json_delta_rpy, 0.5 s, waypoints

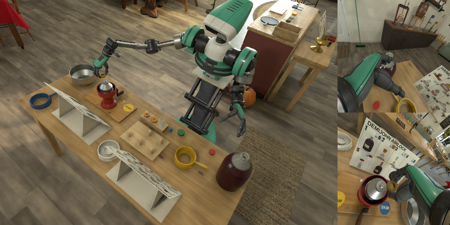R 611 -527 276, 1 0 -100, 98 -21 1, 29, tips 15 24 124, 24 68 125, 7 69 125, -10 43 56, -22 42 51. L 498 353 340, 79 -14 -59, -17 -99 0, 96, tips 15 12 123, 21 -106 124, 4 -106 125, -13 -107 122, -28 -104 102. Base. Camera 1277 440 1182, -57 -35 -74, -60 79 9

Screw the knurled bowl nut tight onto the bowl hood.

{"right": {"position": {"x": 0.8, "y": 23.9, "z": -18.7}, "rotation": {"roll": -4.5, "pitch": -2.0, "yaw": 0.1}, "grip": 0.15, "thumb": {"thumb_x": 0.9, "thumb_y": 10.1, "thumb_z": -2.1}, "index": {"index_x": -0.5, "index_y": -3.6, "index_z": -0.4}, "middle": {"middle_x": -0.1, "middle_y": -5.1, "middle_z": -1.8}, "ring": {"ring_x": -0.1, "ring_y": 0.2, "ring_z": -0.1}, "little": {"little_x": 0.5, "little_y": -0.4, "little_z": 0.3}}, "left": {"position": {"x": 0.0, "y": 0.1, "z": -0.1}}}
